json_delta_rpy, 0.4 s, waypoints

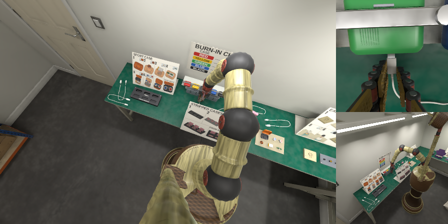R 623 118 49, 0 0 -100, 1 -100 0, 15. Base. Camera 33 213 1093, 33 13 -93, 35 -94 0

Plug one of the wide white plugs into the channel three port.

{"arm": {"position": {"x": 14.3, "y": 2.8, "z": -0.1}, "grip": 0.00}, "base": {"forward": 0.1, "left": 0.0, "turn_left": 0.0}}
